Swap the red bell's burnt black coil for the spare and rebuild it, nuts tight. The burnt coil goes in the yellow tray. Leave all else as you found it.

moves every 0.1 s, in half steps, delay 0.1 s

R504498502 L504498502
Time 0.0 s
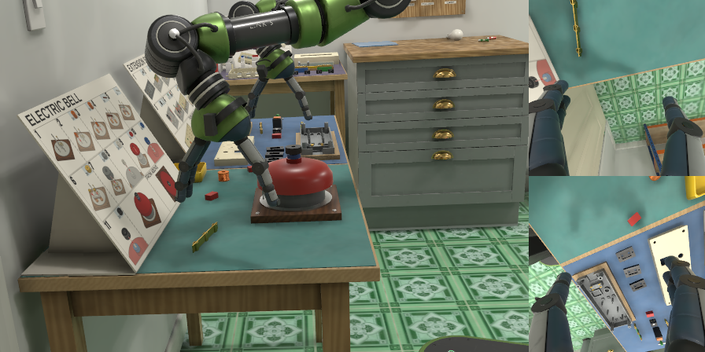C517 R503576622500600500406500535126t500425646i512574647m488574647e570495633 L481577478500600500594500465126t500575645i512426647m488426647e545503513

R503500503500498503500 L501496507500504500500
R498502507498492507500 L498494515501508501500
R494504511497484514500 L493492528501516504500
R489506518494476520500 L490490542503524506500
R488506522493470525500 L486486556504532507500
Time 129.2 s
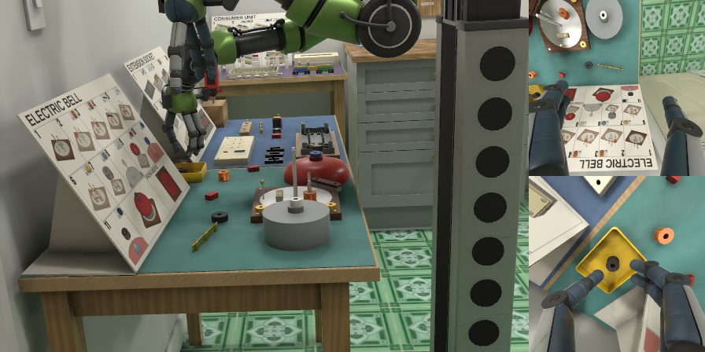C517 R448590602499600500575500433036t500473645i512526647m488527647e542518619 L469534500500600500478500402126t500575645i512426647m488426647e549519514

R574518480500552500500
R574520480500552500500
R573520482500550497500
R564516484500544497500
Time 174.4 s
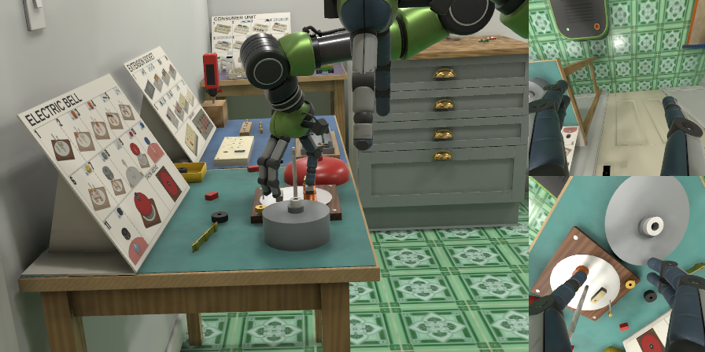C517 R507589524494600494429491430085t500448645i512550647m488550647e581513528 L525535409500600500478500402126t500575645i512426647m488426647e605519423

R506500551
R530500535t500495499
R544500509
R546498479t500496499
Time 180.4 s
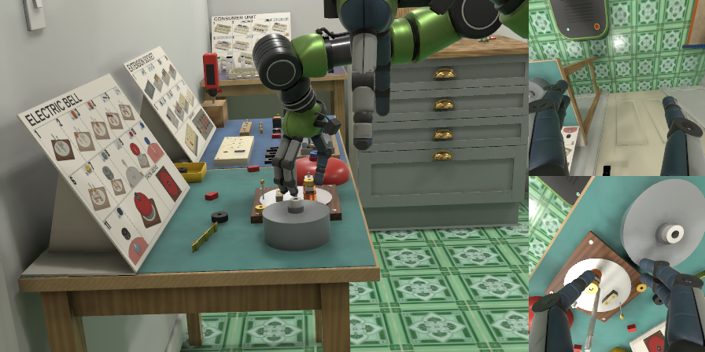C517 R513589526495600495429493430063t500460645i512539647m488540647e588516529 L525535409500600500478500402126t500575645i512426647m488426647e605519423

R515502554506500495500t500511500i500488500m500488500
R500502547504494496500t500505499i500496499m500496499
R493502531503462497500t500518494i500486496m500486496
R494500517501426499500t500503499i500498499m500497499
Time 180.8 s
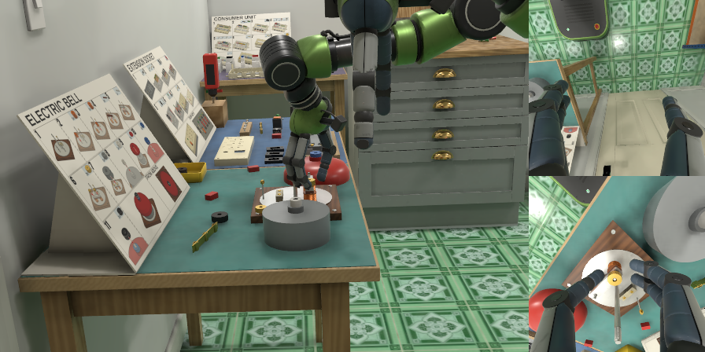C517 R517590536499600499429498429034t500474645i512525647m488526647e590516531 L525534410500600500478500402126t500575645i512426647m488426647e605519423

R500500506501398499500t500513496i500489497m500489497
R503498503501384501500t500494503i500503502m500502502
R504498502501380501500
R501498501501386501500t500491503
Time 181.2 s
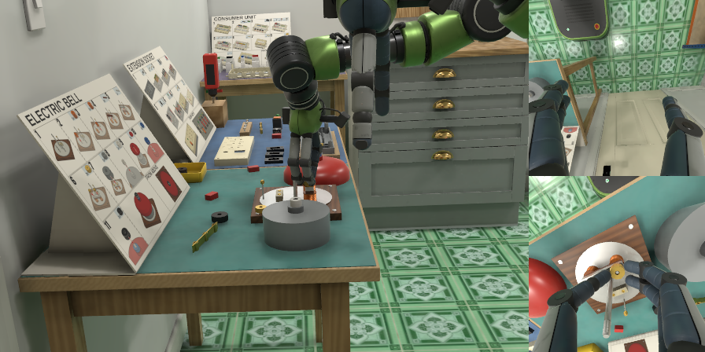C517 R516590538500600499469499405017t500484643i512517644m488518644e595517531 L525535410500600500478500402126t500575645i512426647m488426647e605519423

R501498501501416501500t500496502
Rt500499500
R500498500501482501500
hold
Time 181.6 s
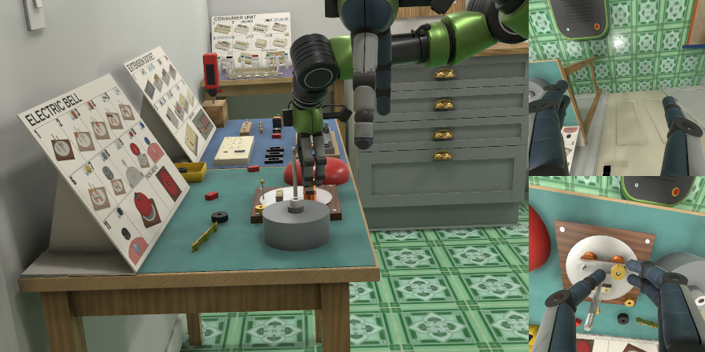C517 R516590539500600500520499402029t500476646i512522646m488522647e604519532 L525534410500600500478500402126t500575645i512426647m488426647e605519423

hold
R503500500
Rt500504500i500495500m500495500
hold
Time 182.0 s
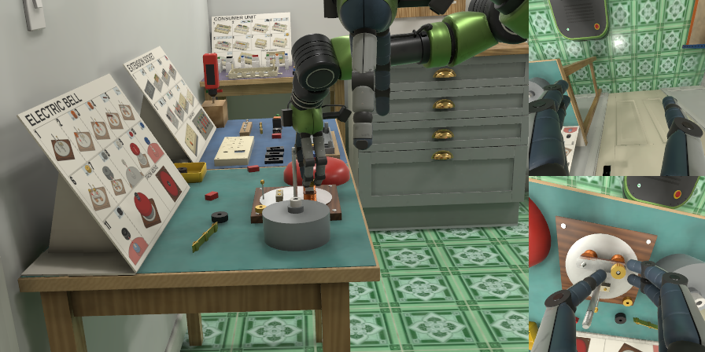C517 R516590538500600500522500403028t500477645i512522646m488522647e604519532 L525534409500600500478500402126t500575645i512426647m488426647e605519423

Rt500504500m500495500
Rt500504500i500495500m500495500
Rt500504500i500495500m500495500
Rt500504500i500495500m500495500
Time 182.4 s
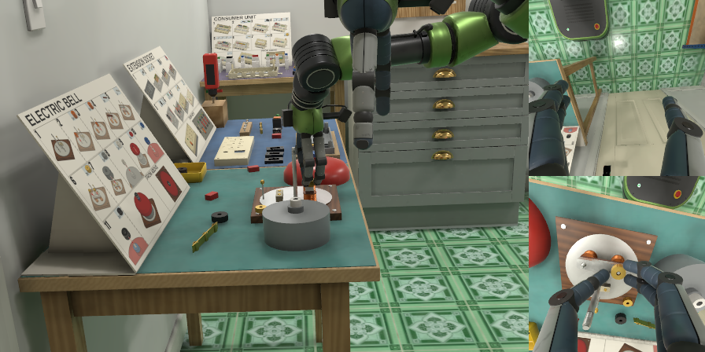C517 R516590539500600500522500403019t500481645i512517647m488517647e604519532 L525534410500600500478500402126t500575645i512426647m488426647e605519423

Rt500504500i500495500m500499500
Rt500504501i500500499
Rt500509497i500492497m500491497
Rt500519490i500484492m500482492
Rt500527483i500477489m500476488
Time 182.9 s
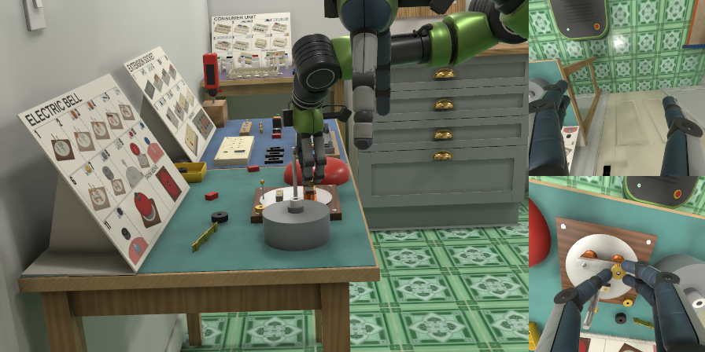C517 R516590539500600500522500403011t500486646i512514646m488514647e604519532 L525534410500600500478500402126t500575645i512426647m488426647e605519423

Rt500525485
R503502500500520500500t500518490i500480491m500480491
R504502499500556500500t500519490i500479491
R504502499500590500500t500519489i500479490m500479490
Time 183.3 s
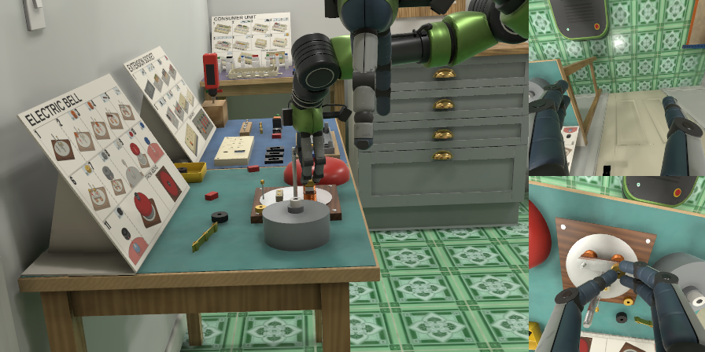C517 R516590538500600500518500402002t500492642i512512646m488511646e604519532 L525534409500600500478500402126t500575645i512426647m488426647e605519423

R504504499500612500500
R504504499500620500500
R504504499499622499500
R504502499499602499500
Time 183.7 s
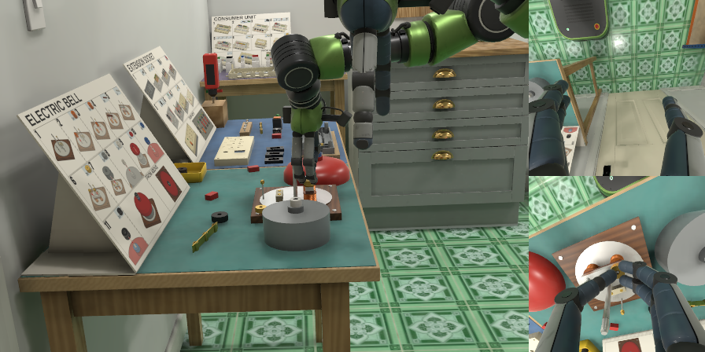C517 R516590538499600500460500408002t500491642i512511646m488510646e595517531 L525534410500600500478500402126t500575645i512426647m488426647e605519423

R504502499499566499500
hold
hold
hold
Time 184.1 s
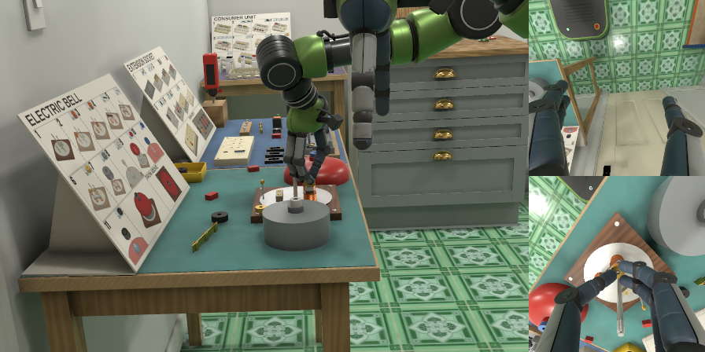C517 R516590538500600500430500429002t500491642i512511646m488510646e589516531 L525535410500600500478500402126t500575645i512426647m488426647e605519423

hold
Rt500519489i500480490m500481490
Rt500506496i500493496m500494496
Rt500479504i500519502m500520502
Rt500461504i500531502m500533502
R503502500t500456504i500541501m500536502
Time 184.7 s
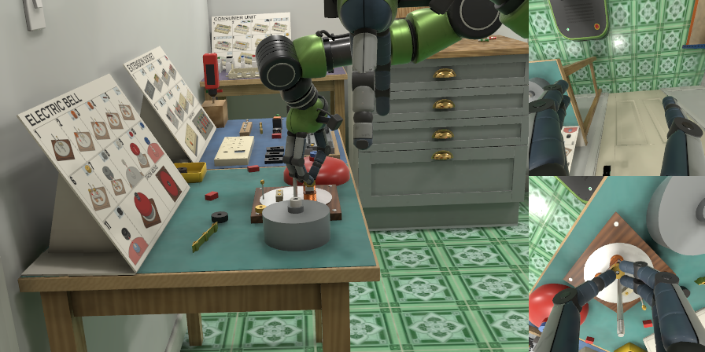C517 R516590538500600500429500429013t500486642i512516646m488516646e588516531 L525534409500600500478500402126t500575645i512426647m488426647e605519423

Rt500467500i500529499m500529499
Rt500487499i500515499m500515499
Ri500505499
R501498499t500501500
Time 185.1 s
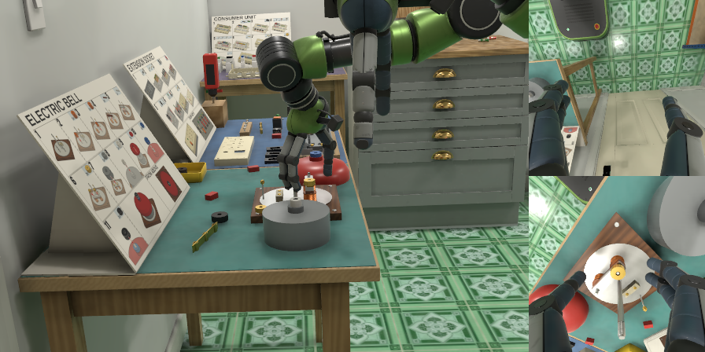C517 R516590538500600500429500429084t500447645i512549647m488548647e588516532 L525534409500600500478500402126t500575645i512426647m488426647e605519423

R501498483499502501500
R497496467496502504500
R488494446494500508500
R479492433491500511500
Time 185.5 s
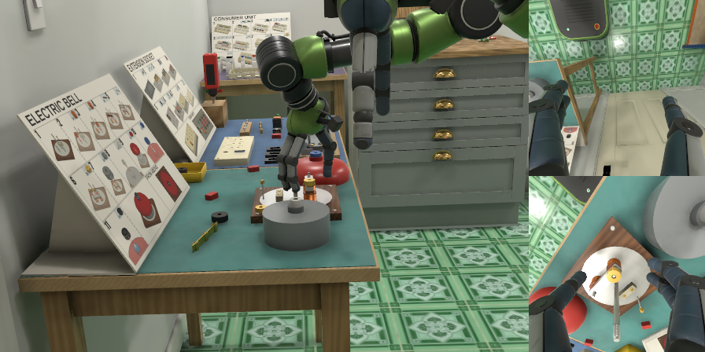C517 R516590536499600499429499430085t500448645i512551646m488550647e588516531 L525534410500600500478500402126t500575645i512426647m488426647e605519423

R471494437493500510500
R467494449493500507500
R463496469
R460498486
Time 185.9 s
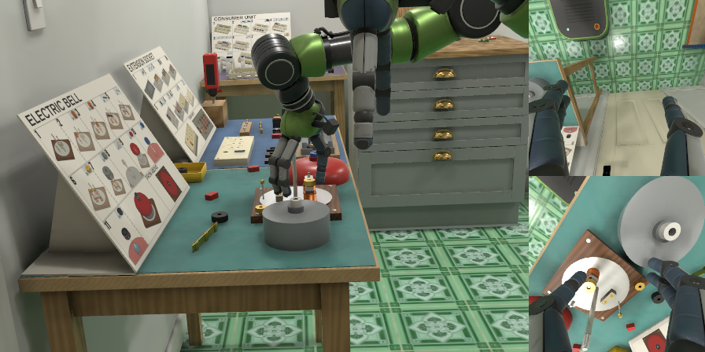C517 R512589526494600495429493430085t500448645i512551646m488550647e586515529 L525534409500600500478500402126t500575645i512426647m488426647e605519423

R457498512
R459498538
R472498561
R491498570
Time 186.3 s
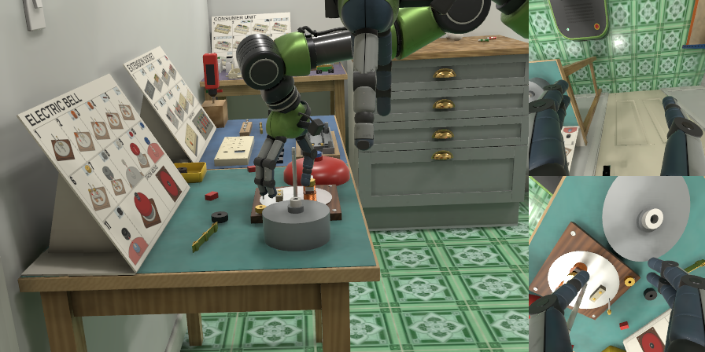C517 R504589526494600494429491430081t500452646i512551646m488550647e580513528 L525535409500600500478500402126t500575645i512426647m488426647e605519423

R519502550t500496500
R534502523t500495500
R545500483t500499500
R544498457
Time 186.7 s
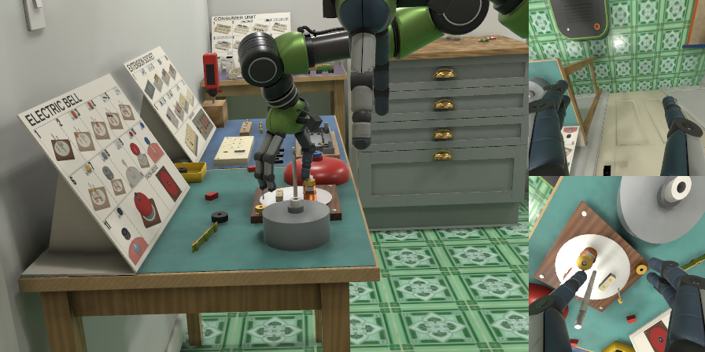C517 R506589534494600494429491430085t500448646i512551646m488550647e581513531 L525534410500600500478500402126t500575645i512426647m488426647e605519423

R529498438
R508500432
R484500453t500505500
R468500483t500504500
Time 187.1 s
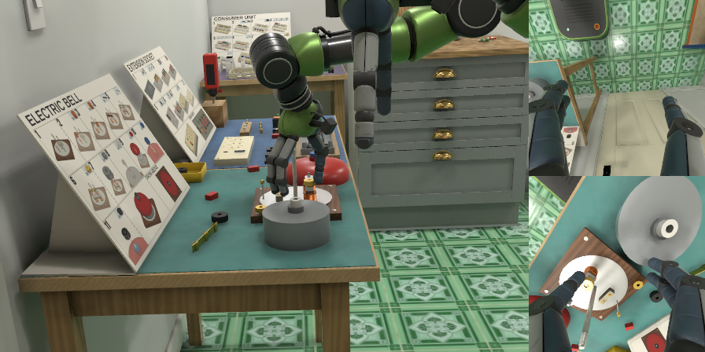C517 R510589525494600494429491430086t500447645i512551646m488550647e586515529 L525534410500600500478500402126t500575645i512426647m488426647e605519423

R461498520t500501500
R460498545
R478498561
R496498566t500496500
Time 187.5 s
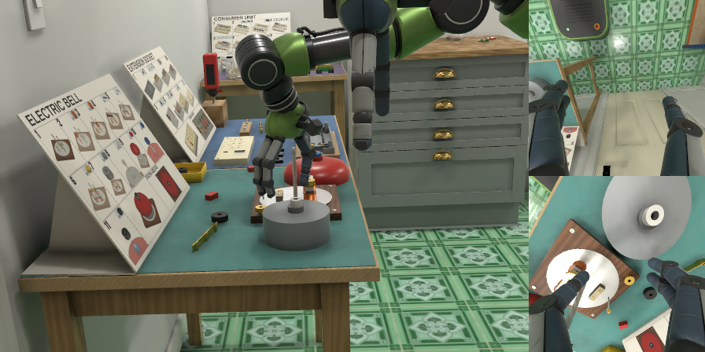C517 R504589527494600494429491430081t500452645i512551646m488550647e580513529 L525535409500600500478500402126t500575645i512426647m488426647e605519423

R522500548t500495500
R535500520
R543500482t500499500
R541498456
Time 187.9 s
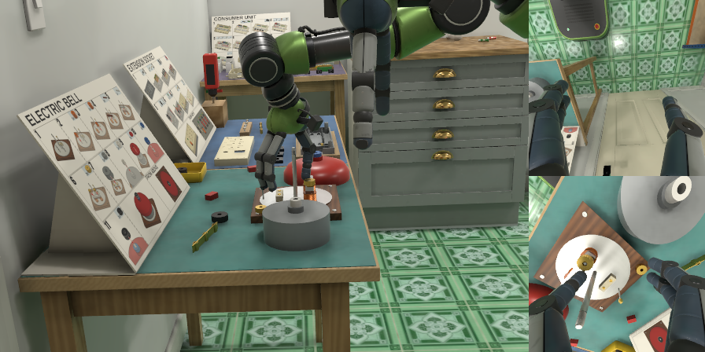C517 R506589534494600494429491430085t500448646i512551646m488550647e581513531 L525534410500600500478500402126t500575645i512426647m488426647e605519423

R528498439
R511500433t500504500
R498500448
Rt500505500
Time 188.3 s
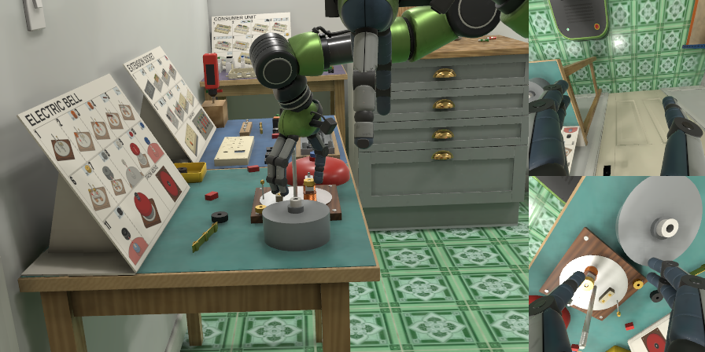C517 R511589527494600494429492430088t500446645i512551646m488550647e586515529 L525534410500600500478500402126t500575645i512426647m488426647e605519423

Rt500501500
hold
hold
hold
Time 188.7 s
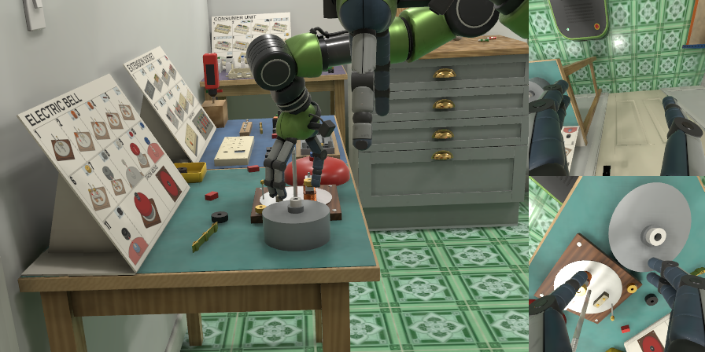C517 R510589523494600494429492430084t500449645i512551646m488550647e585515528 L525535409500600500478500402126t500575645i512426647m488426647e605519423

R511500512t500509500i500491500m500493499
R520500522503500497500t500513500i500488500m500489499
R533502535504500496500t500513500i500488500m500489499
R539502545506500495500t500512500i500488500m500488500
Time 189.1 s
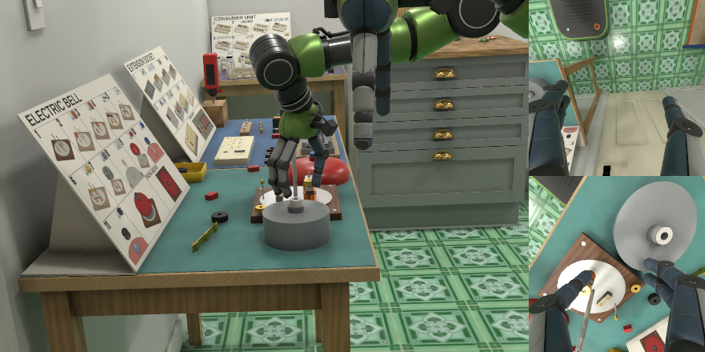C517 R512589525494600495429492430068t500458645i512543646m488543646e586515529 L525535409500600500478500402126t500575645i512426647m488426647e605519423

R539502554507500493500t500512500i500488500m500488500
R532504558507500493500t500512500i500488500m500488500
R515502554506500495500t500510500i500488500m500488500
R501502548504494496500t500505500i500495500m500496500
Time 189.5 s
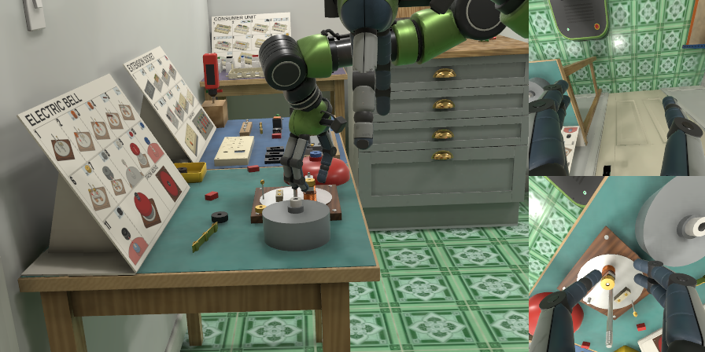C517 R517590533498600498429497430041t500471645i512529647m488530646e590516531 L525534410500600500478500402126t500575645i512426647m488426647e605519423

R493502531503462497500t500503500i500495500m500496500
R494500517501426499500t500502500i500498500
R500500506503398500500t500510497i500492498m500492498
R503498503503384500500t500502500i500498500m500499500
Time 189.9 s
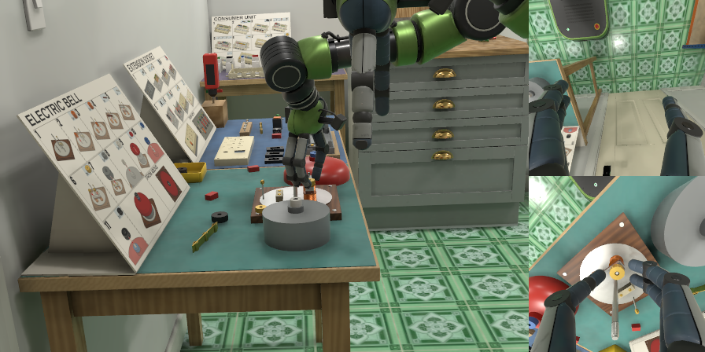C517 R516590538500600499447499415031t500476645i512524646m488525646e591516531 L525535410500600500478500402126t500575645i512426647m488426647e605519423

R504498502501380501500t500509497i500493498m500493498
R501498501501386501500t500496501i500502501m500501501
R501498501501416501500t500496501
hold
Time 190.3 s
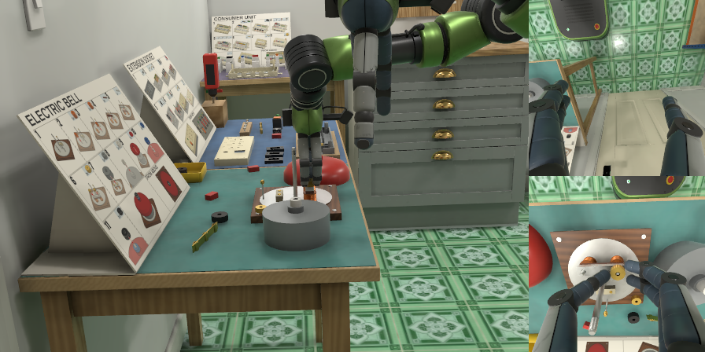C517 R516590538500600499502499400020t500482643i512519645m488520645e601518532 L525534409500600500478500402126t500575645i512426647m488426647e605519423

hold
hold
hold
hold
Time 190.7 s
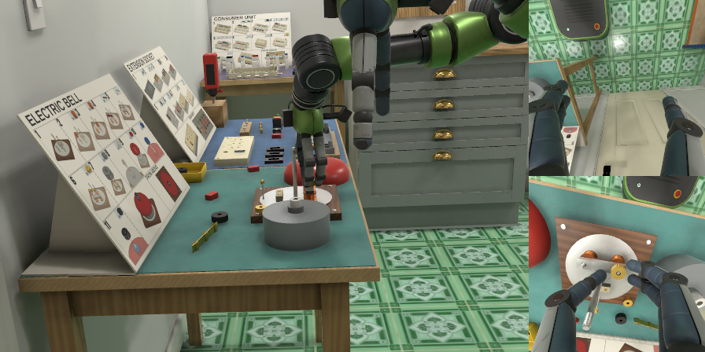C517 R516590539500600500522500402028t500477645i512522646m488522646e604519532 L525535410500600500478500402126t500575645i512426647m488426647e605519423

Rt500504500i500495500m500496500
hold
Rt500504500m500496500
Rt500504500i500495500m500496500
Rt500504500i500495500m500496500
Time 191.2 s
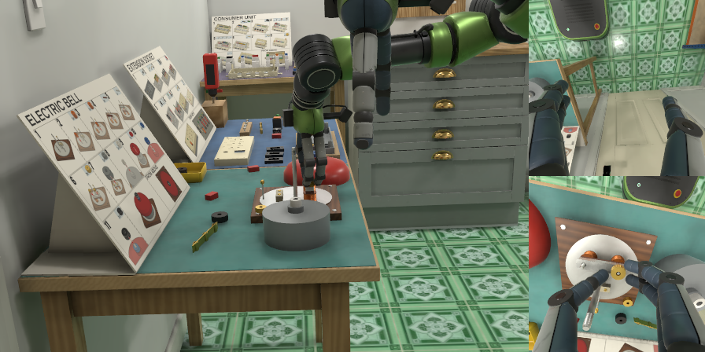C517 R516590539500600500522500402021t500480645i512518647m488519646e605519532 L525534410500600500478500402126t500575645i512426647m488426647e605519423

Rt500504500i500495500m500496500
Rt500504500i500498500m500496500
Rt500499500i500500499m500496500
Rt500505498i500495498m500497499
Rt500515493i500487495m500489495
Rt500521490i500483493m500485493
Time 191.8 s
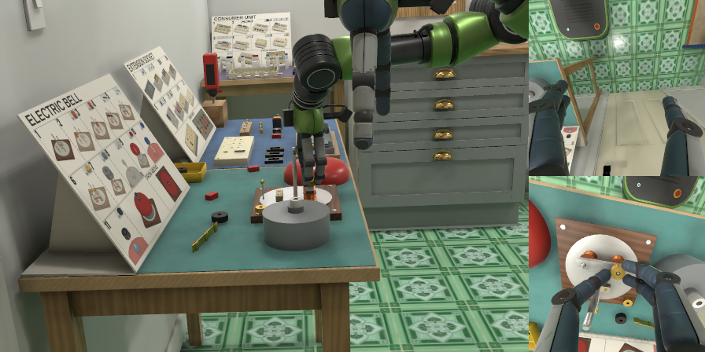C517 R516590538500600500522500402014t500483645i512515646m488515647e605519532 L525534409500600500478500402126t500575645i512426647m488426647e605519423

Rt500519491i500485494
R501500499500520500500t500515493i500487495m500487495
R501502499500556500500t500510496m500490496
R501502499500590500500m500489496
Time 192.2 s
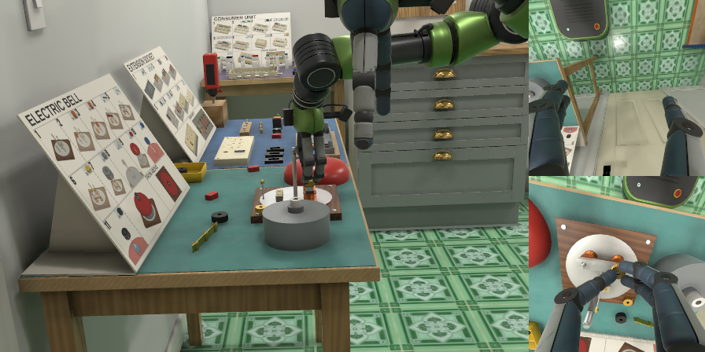C517 R516590538500600500522500402003t500491642i512511645m488512645e604519532 L525534409500600500478500402126t500575645i512426647m488426647e605519423

R501502499500612500500t500511495i500487495
R501502499500620500500t500512494i500487494m500488495
R501502499500622500500t500513494
R503502500499602499500t500514493i500486493m500487494
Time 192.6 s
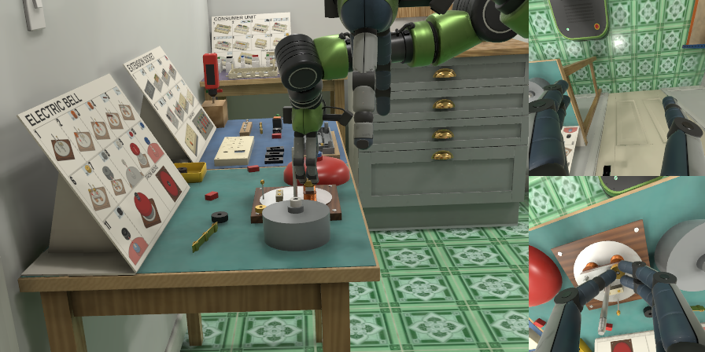C517 R516590538499600500476500403003t500491642i512510646m488511645e595517531 L525534410500600500478500402126t500575645i512426647m488426647e605519423

R503502500499568499500
Rt500516492i500485493m500486494
hold
Rt500517491i500484492m500485493
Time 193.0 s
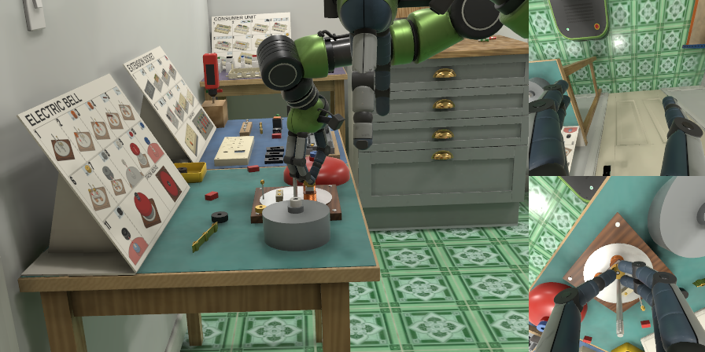C517 R516590538500600500430500428003t500490642i512510646m488511645e589516531 L525535409500600500478500402126t500575645i512426647m488426647e605519423

hold
Rt500518491i500483492m500484493
Rt500511495i500490495m500490496
Rt500497501i500502499m500502500
Rt500487503i500511500m500510501
Rt500485504i500513501m500512502
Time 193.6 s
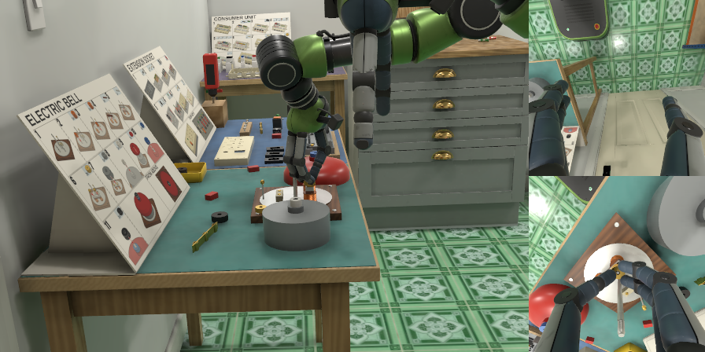C517 R516590538500600500429500429004t500490642i512511645m488512645e588516531 L525534409500600500478500402126t500575645i512426647m488426647e605519423

Rt500483504i500514502m500511502
Rt500487503i500506501m500505501
Rt500497500
R500498500500494500500t500502500i500499500
